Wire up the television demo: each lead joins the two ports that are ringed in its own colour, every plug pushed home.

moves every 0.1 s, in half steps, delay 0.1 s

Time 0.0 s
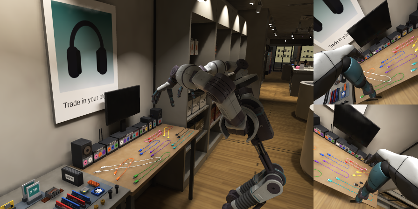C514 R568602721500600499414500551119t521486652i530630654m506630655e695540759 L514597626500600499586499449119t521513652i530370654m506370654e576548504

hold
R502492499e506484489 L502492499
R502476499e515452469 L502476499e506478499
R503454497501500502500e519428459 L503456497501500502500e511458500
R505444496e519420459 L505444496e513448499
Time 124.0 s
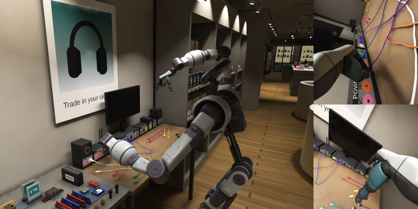C514 R518587724499600499414500551085t521486652i522629653m508555593e649512748 L405701641447578534457510410000t520455653i524429655m509444578e505678534

L495502503t502479493i503521492
L493502504i504521492
L491502505500502500500
L489502504
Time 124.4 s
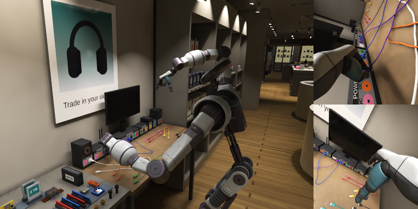C514 R518587724499600499414500551085t521486652i522629653m508555593e649512748 L404701641448578534457510410000t520454653i525429655m509444578e505678534

L489504504
L498502501
hold
hold
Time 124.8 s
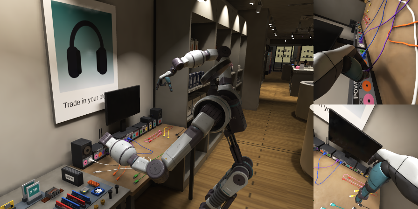C514 R518587724499600499414500551085t521486652i522629653m508555593e649512748 L404701641448578534456510411000t519454653i526429655m509444578e504678535

hold
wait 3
L498502501
hold
L500502500
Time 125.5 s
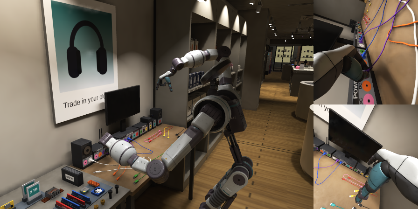C514 R518587724499600499414500551085t521486652i522629653m508555593e649512748 L404701641448578534456510411000t519454653i526429655m509444578e505678535

hold
hold
Lt503481494i502519493
Lt504479493i502521492
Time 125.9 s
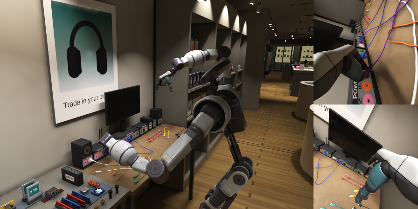C514 R518587724500600499414500551085t521486652i522629653m508555593e649512748 L404701641448578534456510411000t519454653i526429655m509444578e505678534

Lt503485495i501515495
Lt504482494i503518493
L499500503t504479493i504520492
L501500506i504521492
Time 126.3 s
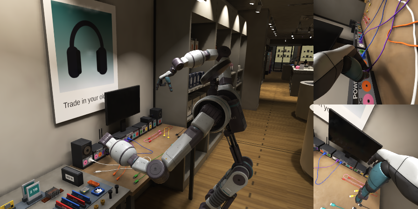C514 R518587724500600499414500551085t521486652i522629653m508555593e649512748 L404701641448578534456510411000t519455653i525429655m509444578e505678535

Lt503483494i502516494
hold
Lt502481493i501518493
Lt503478492i502520492
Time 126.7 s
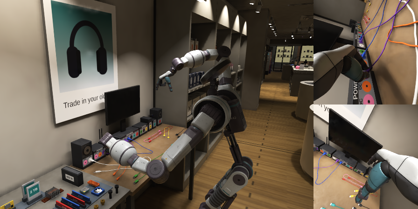C514 R518587724500600499414500551085t521486652i522629653m508555593e649512748 L404701642448578534456510411000t520455653i525429655m509444578e505678535

hold
Lt504477492i504521492
L497502502t505470488i506528487
L492504502t505468487i506530486
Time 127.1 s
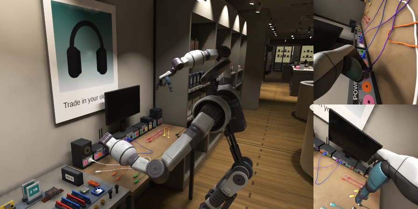C514 R518587724500600499414500551085t521486652i522629653m508555593e649512748 L404701642448578534456510411000t519455653i524429655m509444578e505678535

L490504503500502500500
L487502505500504500500
L483504507
L480506509500502500500
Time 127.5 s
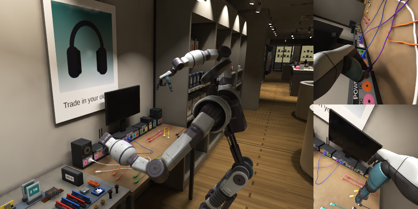C514 R518587724499600499414500551085t521486652i522629653m508555593e649512748 L404701642449578535455510411000t520455653i524430655m509444578e504677536

L481508511500502500500
L481506511500504500500
L478506510
L477506511500502500500
